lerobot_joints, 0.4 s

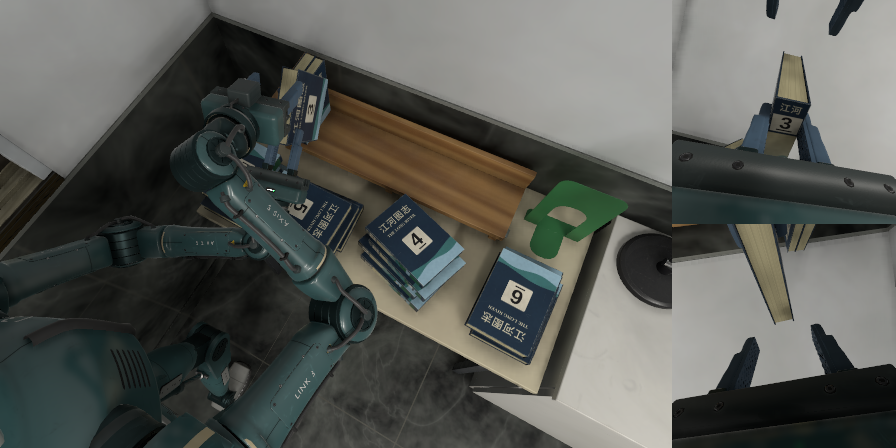R joints 67 10 -42 107 14 -94 40, 579 -23 1216, 90 18 -39, -20 98 -1, 62. L joints 42 -1 -66 82 -77 -75 -93, 574 -24 1096, 88 18 45, 19 -98 1, 30. Torso joints 417. Base. Camera 262 -341 1695, 30 23 -92, 48 -87 -7
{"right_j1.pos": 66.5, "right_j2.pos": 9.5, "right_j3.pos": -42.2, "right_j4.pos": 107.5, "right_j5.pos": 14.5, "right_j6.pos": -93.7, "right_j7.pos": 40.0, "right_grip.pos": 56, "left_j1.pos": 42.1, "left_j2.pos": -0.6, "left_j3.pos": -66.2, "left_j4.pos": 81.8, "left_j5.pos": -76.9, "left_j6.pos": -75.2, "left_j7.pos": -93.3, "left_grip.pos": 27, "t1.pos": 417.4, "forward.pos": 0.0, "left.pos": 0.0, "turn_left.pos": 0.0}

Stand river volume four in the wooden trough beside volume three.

{"right_j1.pos": 66.4, "right_j2.pos": 9.6, "right_j3.pos": -42.1, "right_j4.pos": 107.7, "right_j5.pos": 14.5, "right_j6.pos": -93.8, "right_j7.pos": 40.0, "right_grip.pos": 56, "left_j1.pos": 42.2, "left_j2.pos": -0.6, "left_j3.pos": -66.4, "left_j4.pos": 81.5, "left_j5.pos": -77.6, "left_j6.pos": -75.3, "left_j7.pos": -92.7, "left_grip.pos": 0, "t1.pos": 417.6, "forward.pos": 1.0, "left.pos": -44.6, "turn_left.pos": -0.5}
